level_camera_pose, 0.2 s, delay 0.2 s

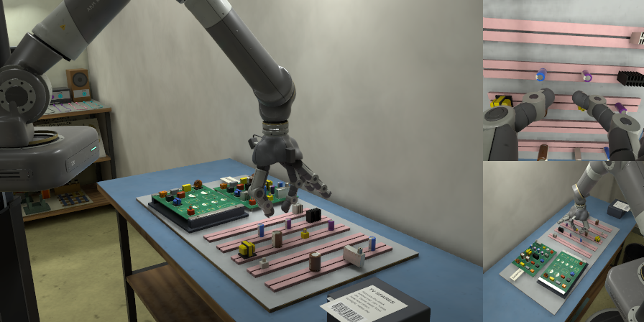R 72 410 1079, 1 100 1, 86 -1 51, 24, tips 0 -25 176, 30 125 157, 0 23 178, -30 125 157. Base. Camera 1301, -1 27 96, 100 3 0
R518602520501600501586499551024t500500500i500500500m500500500r500500500 B500500500

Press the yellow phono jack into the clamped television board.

R533606514502600501586498551024i500501500
